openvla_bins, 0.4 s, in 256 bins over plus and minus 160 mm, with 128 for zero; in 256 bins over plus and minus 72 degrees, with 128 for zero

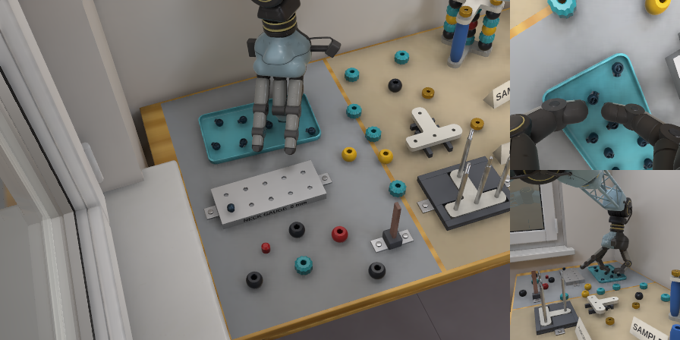R 70 -117 1242, 14 73 67, -28 67 -68, 14, tips 0 -20 158, 30 124 158, 0 17 160, -30 124 158. Base. Camera 1715, -8 -62 -78

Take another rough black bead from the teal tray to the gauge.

131 135 136 127 131 125 25 128 128 128 128 128 128 128 128 128 128 128 128 128 128 128
